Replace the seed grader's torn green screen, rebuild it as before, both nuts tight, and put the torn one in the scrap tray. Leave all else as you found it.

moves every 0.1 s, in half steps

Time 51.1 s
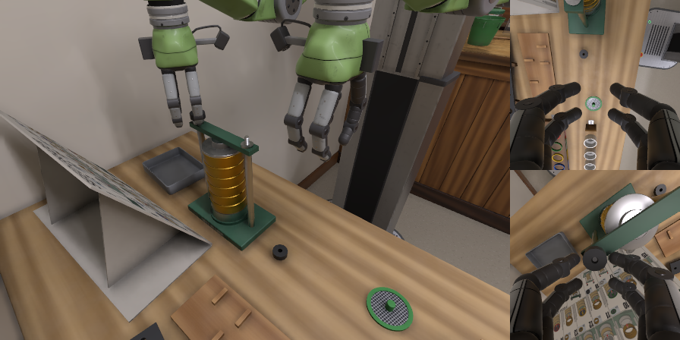C537 R465555370500600500514500401035t518474647i518525647m482525647r482475647e511515428 L522549332500600500568500574035t519525647i518474647m482475646r482526646e582506378

R502498522500624500500
R506498521500624500500
R509498518500622500500
R515500516500622500500
R516498513500616500500t500504500i500496500m500497500r500503500
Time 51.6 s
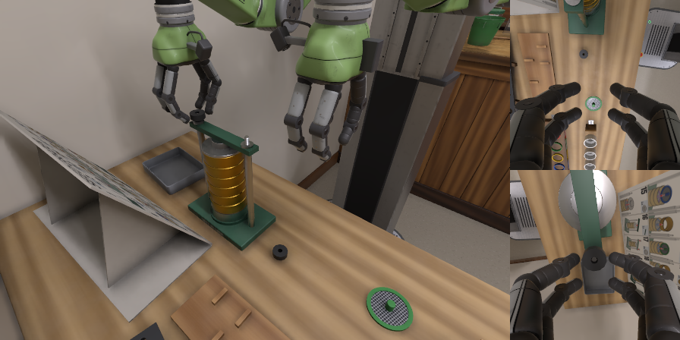C537 R467555374500600500418500443035t518474647i518525647m482525647r482475647e512520430 L522549333500600500568500574035t519525647i518474647m482475646r482526646e582506378

R515498509500588500500t500509500i500490500m500491500r500509500
R511498507500556500500t500502499i500497499m500498499r500502499
R505498503500526500500t500505498i500492497m500492498r500508498
Rt500510496i500485494m500487495r500513495
Rt500513495i500480492m500482493r500518493e504482505
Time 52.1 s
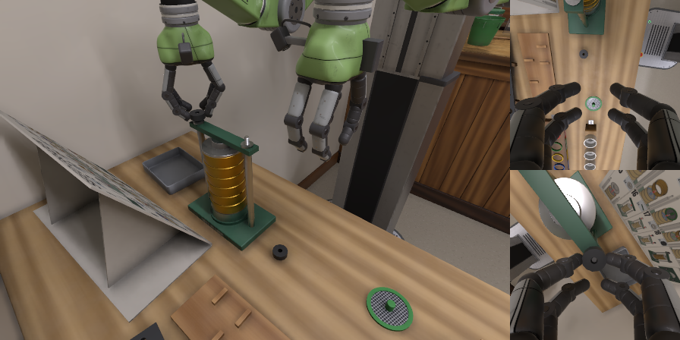C537 R468555375500600500403500476024t518479646i518520646m482512643r482488643e513520431 L522549332500600500568500574035t519525647i518474647m482475646r482526646e582506378

Rm500487495r500513495
R501496502498488501500t500515495i500480492m500492497r500508497
R494496499500446500500i500480493m500495499
R489496496500402500500r500505498
R487496490500380500500
